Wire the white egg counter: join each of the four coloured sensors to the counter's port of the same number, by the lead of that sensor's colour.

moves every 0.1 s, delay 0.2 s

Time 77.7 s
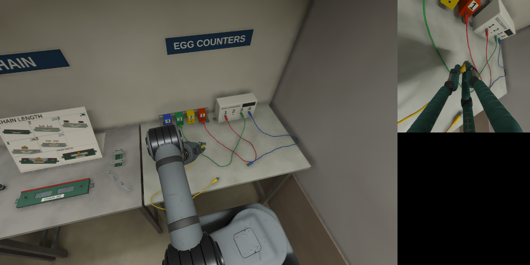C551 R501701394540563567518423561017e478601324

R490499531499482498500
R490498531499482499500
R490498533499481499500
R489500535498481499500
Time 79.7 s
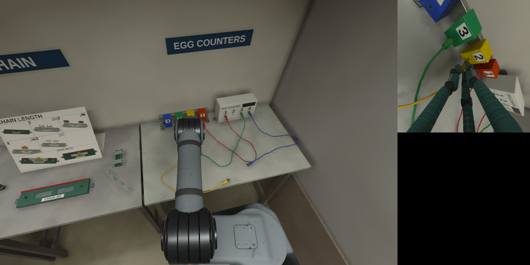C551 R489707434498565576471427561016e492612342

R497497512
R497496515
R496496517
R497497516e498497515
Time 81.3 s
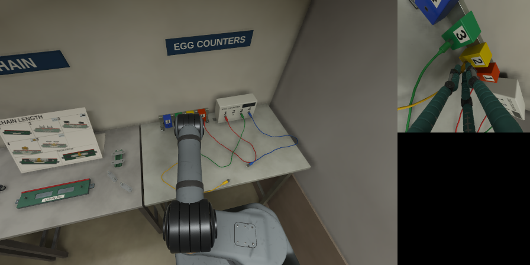C551 R488709436497565576470427561016e492612347

R501498497500501500516
hold
R500499497500500500500
hold
R500501500
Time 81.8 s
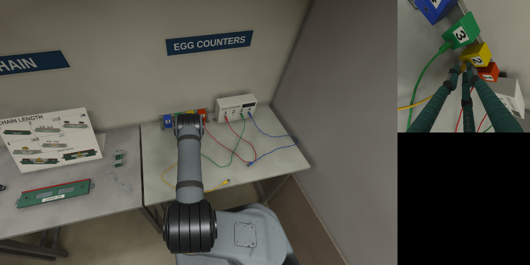C551 R488708436498565576471427562024e491612347

hold
hold
hold
hold
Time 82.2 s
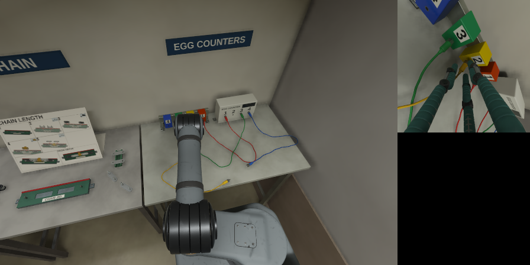C551 R488708436498565576471427562032e492612347

R500490490499498500500
R503480479498496500500
R513478472496492500500
R525484470492487500510
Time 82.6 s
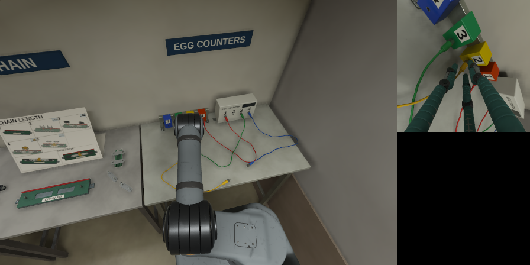C551 R488707434497565576470427562032e492610345

R534493475490484500500
R538501479490484500500
R537504480491483499500
R536503480491483499500
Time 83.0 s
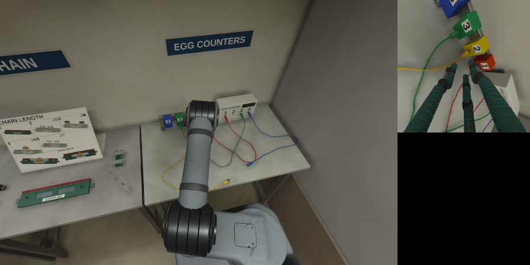C551 R497699423485572568459433562039e505595346

R536503480492483499500
R536504481493482499500
R536503482493482499500
R536503481494482499500
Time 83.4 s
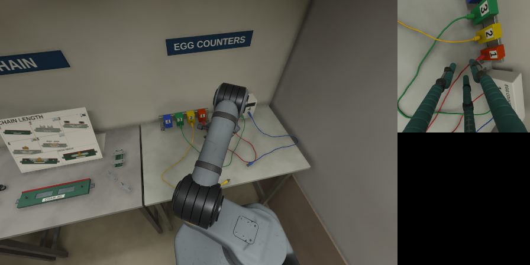C551 R513701414473580553442442557042e525588354

R536502481496482500500
R536502481497481501500
R537503481497481501500e546504505
R537503481498482501500e543507502
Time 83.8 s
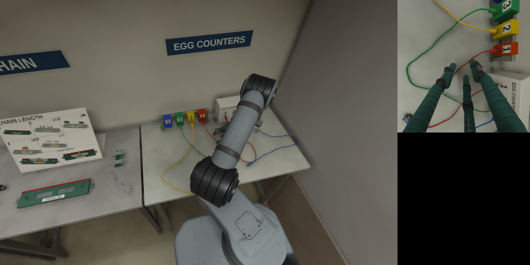C551 R528702406462584538427447544042e546585360

R536502481498482503500e540509499
R536501481499482504500e541511499
R536503480499483505500
R537503481499483505500
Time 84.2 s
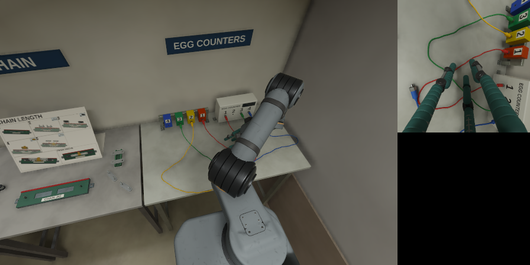C551 R544702398451584523419447524042e565587361

R538502480499483506500
R538502479499483507500
R540507479498484507500
R538513479498484507500
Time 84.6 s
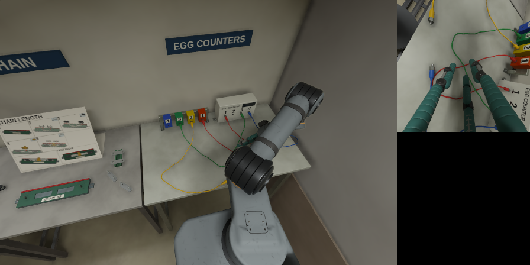C551 R561703389441580507420440503042e583595360

R525520484498488505500
R511523491498492503500
R502515498
R500506501500499500500
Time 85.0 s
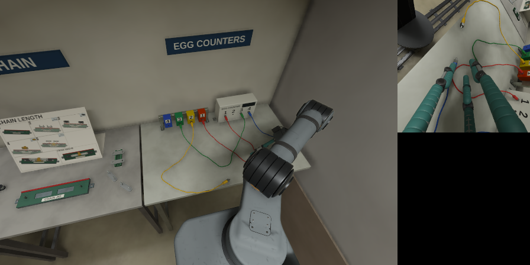C551 R576710380433573489428432487042e597617359

R500501501
hold
R498499500501500500489
R489499495501499500500
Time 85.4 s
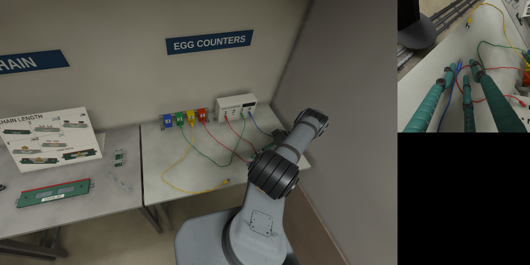C551 R577713380433573486429431486042e598619359

R480499489500497500500
R475504486500495500500
R477512487500495499500
R485517492500497500500
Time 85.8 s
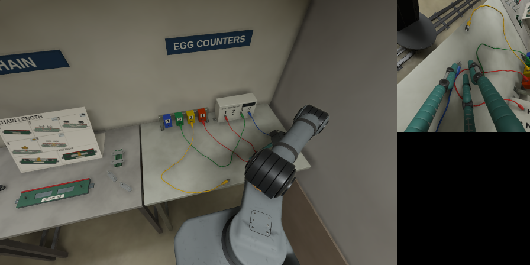C551 R571713377433573485429431483031e594614360

R495518497499498500500
R506512503
R512504508
R514500510
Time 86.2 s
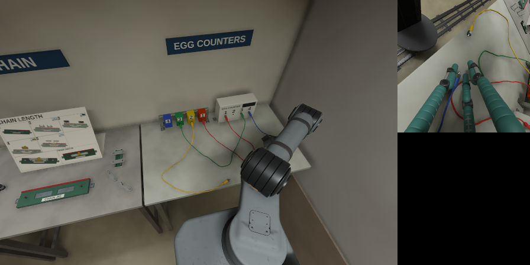C551 R566719374434573482430431481031e593618361

R514500510
R514501511
R513501509
R505500504
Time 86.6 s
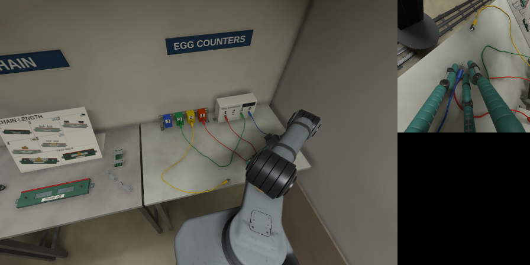C551 R571720378434573481430431481031e594624361

R498501499
R496502498
R498503498500500500469
R499504499
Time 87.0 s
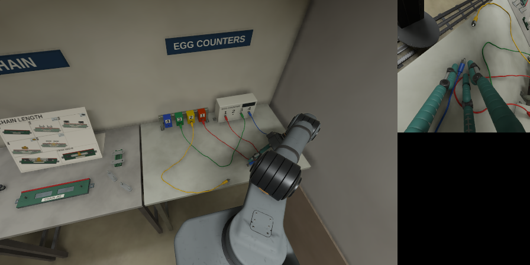C551 R574720380434573482430431481031e595627360

R499505499
hold
hold
hold
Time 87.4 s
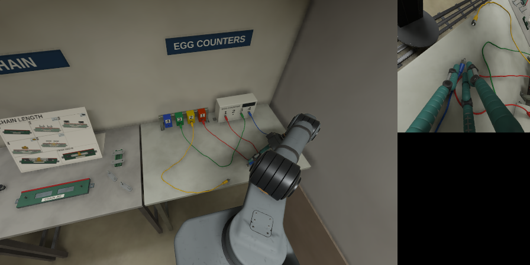C551 R574721380434573482430431480019e595628360

hold
hold
hold
hold
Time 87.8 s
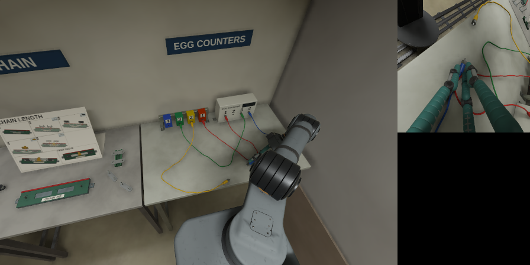C551 R574721380434573483430431480018e595628360

hold
hold
hold
hold
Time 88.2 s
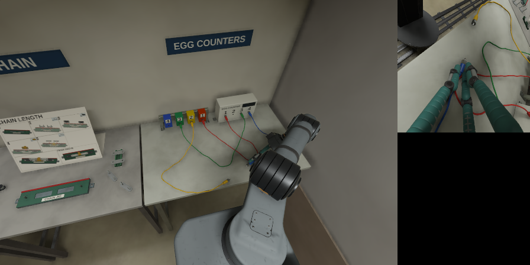C551 R574721380434573482430431480017e595628360

hold
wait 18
R499487498499503500500
R497471499497506501500e499467501
R488461504496511501500
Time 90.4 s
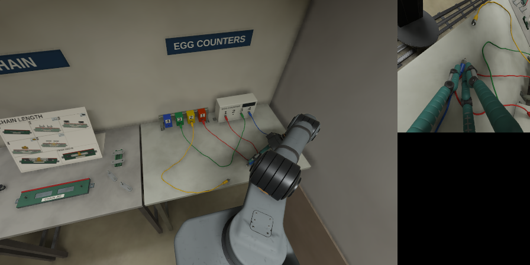C551 R574721380434573482430431480017e595628360

R475461507495514502500
R464473511494516503500
R457488514494517503500
R456496515494518503500
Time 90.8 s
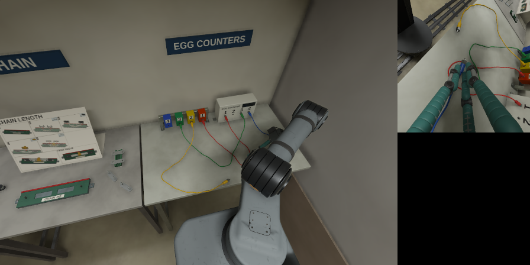C551 R568707381431572490428430495017e593610360

R457498514494518503500
R459498513495518503500
R460498513495517502500
R461498513495517502500e473492503
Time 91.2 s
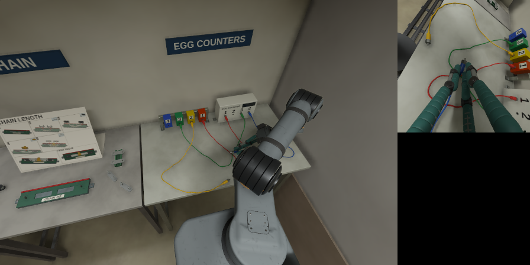C551 R549703387427569503433428520017e585602363

R462499513495518502500
R462499513494518502500
R463499512494517502500
R464498512495517503500
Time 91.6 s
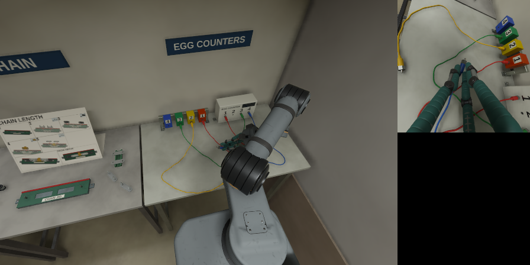C551 R529703394428567519446429545017e571597365

R464499512495518503500
R464499512495518502500
R463499513495517502500
R463499513495518502500
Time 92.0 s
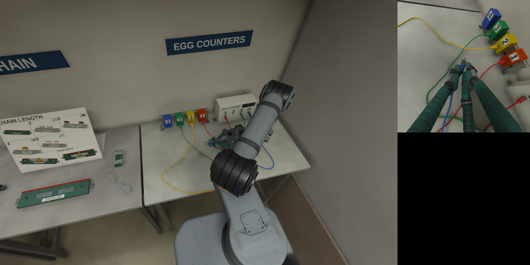C551 R515703398432567530461432562017e560596367

R463499513495518502500e452496497
R463499512495518502500
R461498512495518502500
R461498513495518502500
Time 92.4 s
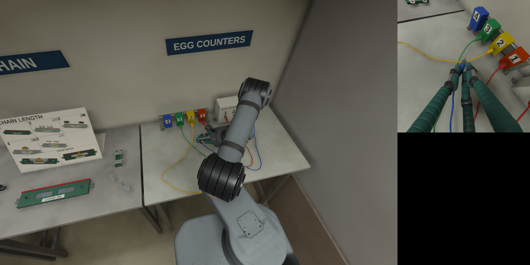C551 R498702403440568542481437575017e541594367

R460499514494518502500
R457499514494518501500
R455499516495517501500
R454503518496517501500
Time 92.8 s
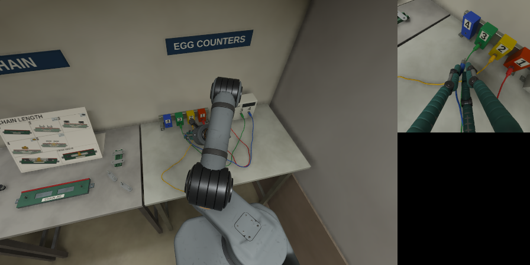C551 R481701409450570551505443582017e518591365

R456509521496517502500
R469515521497514502500
R483518518498509501500
R494512511
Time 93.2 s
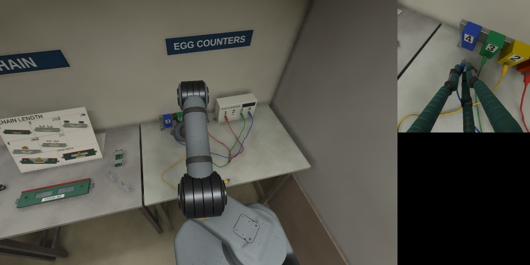C551 R460704418463573557530451582017e489594360

R500504505500501500500
hold
hold
hold
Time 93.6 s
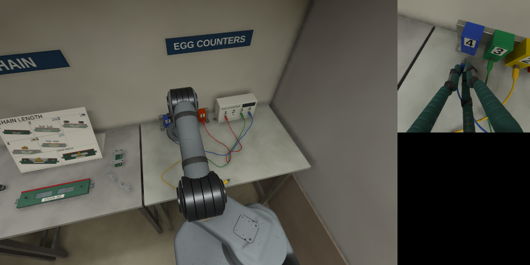C551 R457708421466574558535452581017e486598361

R500499505501499500500
R500498510501498500500
R499498513501498500500
R498499513
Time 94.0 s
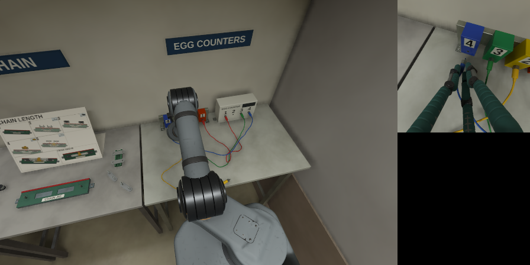C551 R457708422466574558534452581017e487598361

R497499511501499501500
R498500509
R499499510
R499498513
